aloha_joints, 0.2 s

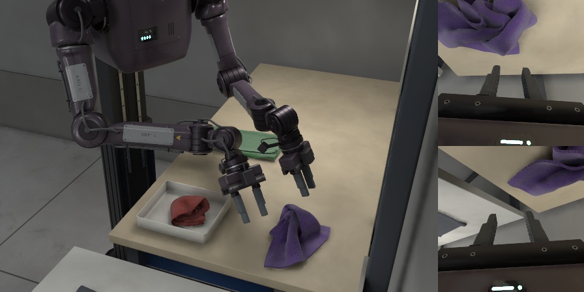R joints 25 12 -57 83 24 -68 42, 588 -30 932, 63 -9 -77, 13 99 0, 46. L joints 16 8 -25 86 20 -77 24, 596 166 932, 41 14 -90, -32 95 0, 35. Torso joints 873. Base. Camera 1319 -764 1737, -66 56 -50, 64 77 0
[0.280, 0.133, -0.438, 1.496, 0.342, -1.352, 0.419, 0.32, 0.442, 0.208, -1.002, 1.451, 0.413, -1.186, 0.737, 0.42, 0.873, 0.000, 0.000, 0.000]

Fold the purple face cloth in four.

[0.276, 0.135, -0.437, 1.502, 0.342, -1.353, 0.419, 0.32, 0.444, 0.209, -1.008, 1.454, 0.418, -1.189, 0.738, 0.42, 0.873, 0.008, -0.006, 0.006]
